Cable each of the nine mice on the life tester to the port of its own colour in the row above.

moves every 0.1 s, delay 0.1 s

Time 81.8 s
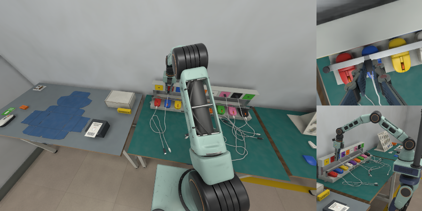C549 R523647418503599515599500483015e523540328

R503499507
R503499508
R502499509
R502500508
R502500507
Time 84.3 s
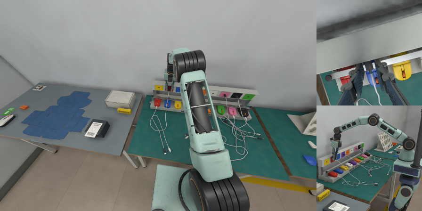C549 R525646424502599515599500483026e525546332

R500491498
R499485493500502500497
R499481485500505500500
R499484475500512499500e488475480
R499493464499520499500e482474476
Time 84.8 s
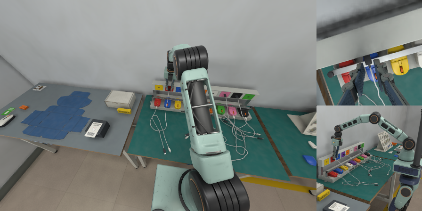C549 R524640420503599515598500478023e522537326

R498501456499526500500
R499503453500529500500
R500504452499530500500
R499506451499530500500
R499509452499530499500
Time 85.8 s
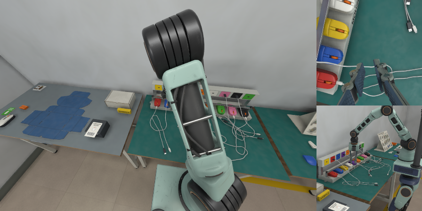C549 R523648369515599505525501403023e504520301

R499522452499532500500
R498522453499532499500
R498522452499532499500
R498522453499532499500
R498521454499532499500
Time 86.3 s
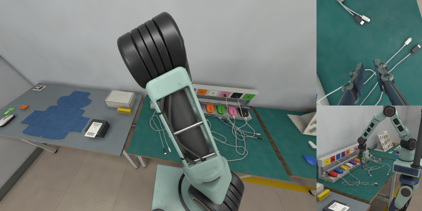C549 R522660343515599495465501406023e496521296

R497522454499532500500
R497522457499530500500
R498521464500527500500
R497522472499524500500e495511511
R498523480499521500500
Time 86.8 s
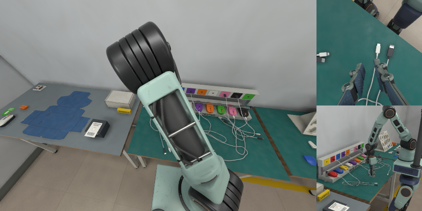C549 R521672321511599487420501439023e493525299

R499520487500516500500
R499515492500511500500
R499509496500506501500
hold
hold
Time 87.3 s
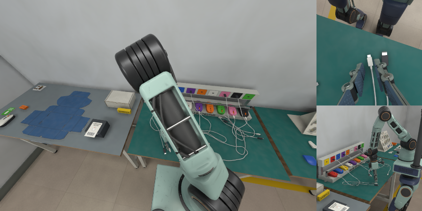C549 R520680316507599485409500459023e494529305

R500499500500500500500
hold
R500500500
R500502500500501500500
R499506500500504500500
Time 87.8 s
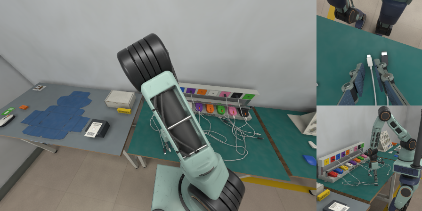C549 R520681316507599485409500460023e494529305

R499510501500505500500
R500513501500505500500
R500513500
R500511500
R499508500
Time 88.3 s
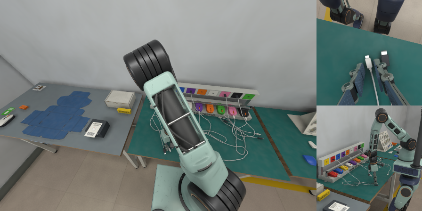C549 R520686316506599484406500466023e495534311

R499505500
R499505500499500500490
R499505500499500500490
R499505500500500500490
R499505500500500500484
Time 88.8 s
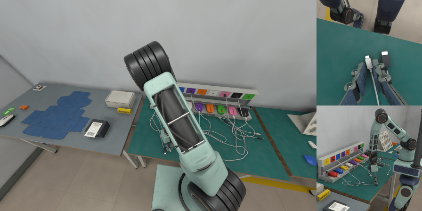C549 R520687316506599485406501466013e494534311

hold
hold
hold
hold
hold
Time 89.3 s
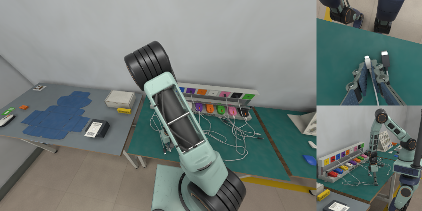C549 R520687316506599484406501466011e494534311

hold
R500498500
R500490501
R501477503499496500500
R503469506500490500500
R506476514500481500500
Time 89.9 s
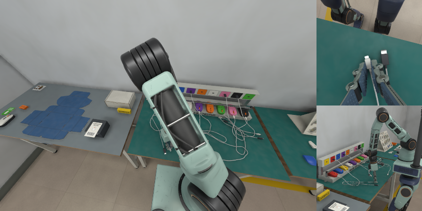C549 R520680317507599484408500462011e493528303

R509488522500472500500
R510495527499467500500
R511497526500467500500
R511498526501467500500
R509497526501467500500
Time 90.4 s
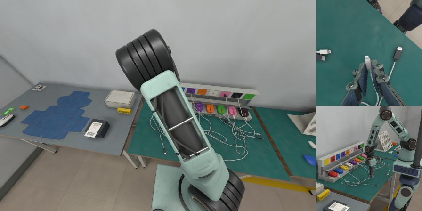C549 R525674329514598489441500419011e496527304

R509497527501467500500
R509497527500467500500
R509497527501467500500
R508498526501467500500
R508497526501468500500
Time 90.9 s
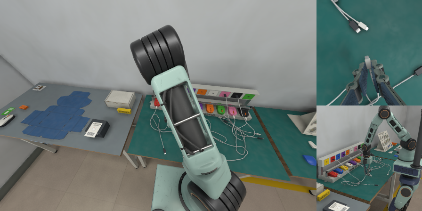C549 R530673343517598500500500400011e503525307

R508497527500467500500
R508497527500467500500
R508497526500467501500
R507497525500467501500
R507497526501467500500
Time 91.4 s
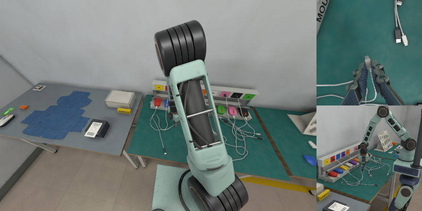C549 R535671358514599510559500419011e516524313

R507498528501467500500
R506500529500468501500
R506502530500472501500
R506505529501478500500
R505507529501482500500
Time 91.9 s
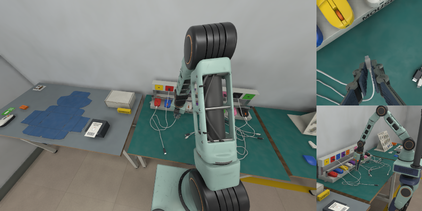C549 R538671373506599516593500464011e532527319

R504509526500486500500
R503508521501491500500
R501506515501494501500
R500503507
hold
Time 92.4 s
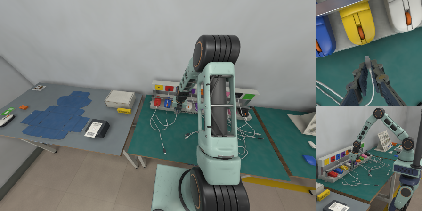C549 R540675385503598517599500483011e539533325

hold
hold
R503499503
R505499506
R505500507
